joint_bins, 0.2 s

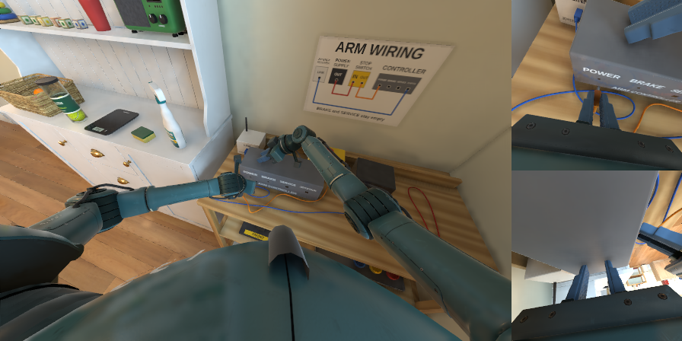R joints 53 -2 -36 41 64 -61 121, 623 54 116, 20 67 -71, -96 28 0, 30. L joints 44 33 -77 96 -164 58 64, 525 103 52, 63 -13 -77, -20 -98 1, 12. Torso joints 486. Base. Camera 107 11 612, 66 9 -75, 13 -99 0

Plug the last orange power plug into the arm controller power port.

129 124 129 116 130 132 120 70 130 126 129 123 131 126 125 0 128 128 128 128
